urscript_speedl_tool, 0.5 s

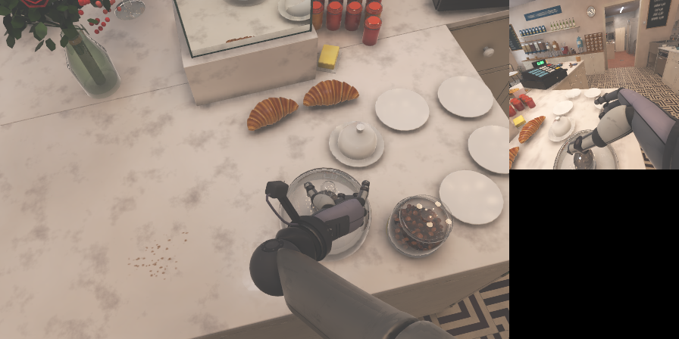R 82 592 294, 0 55 83, 100 0 0, 54, tips 13 -6 104, 12 85 105, 5 36 63, -9 33 55. Camera 847, -8 87 49, 100 9 0

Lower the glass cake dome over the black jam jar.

halt
